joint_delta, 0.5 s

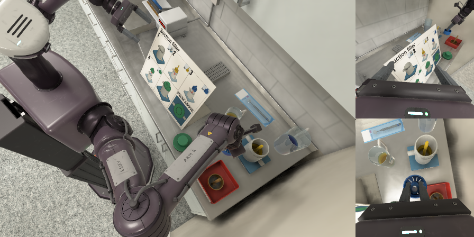R joints 33 127 -37 118 -58 15 -49, 372 -532 176, 33 -14 -93, -41 -91 0, 20. L joints 75 58 -42 121 -65 14 -91, 473 56 312, 32 -78 -54, -93 -35 -4, 110. Torso joints 733. Base. Camera 39 -499 900, 34 25 -91, 66 -75 4

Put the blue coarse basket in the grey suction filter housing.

R233433728235459538455480 L500501501501500501501500 B500500500
